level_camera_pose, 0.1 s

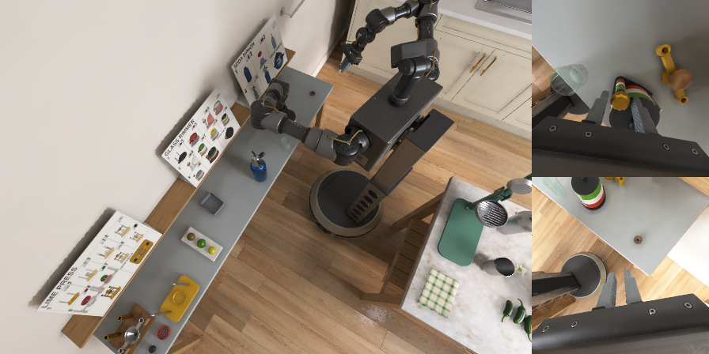R 346 1206 1150, -40 91 -14, -34 0 94, 15. L -12 1338 906, 0 100 0, -23 0 97, 41. Base. Camera 2250, -6 92 38, 100 7 0
R587801538460591486466500594015 L497835476500600500477500597041 B500500500

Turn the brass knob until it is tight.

L497835476500600500427500568041
